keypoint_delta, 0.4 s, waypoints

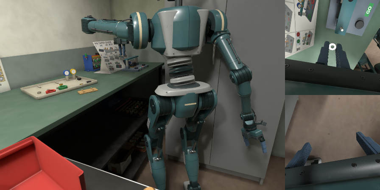R 662 687 856, 26 94 -23, 23 -29 -93, 110. L -162 131 1325, 0 100 -1, 92 0 -40, 17. Base. Camera 1181, -2 34 94, 100 5 0

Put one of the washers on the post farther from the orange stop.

R500500500 L528510528497500504505500500 B500500500
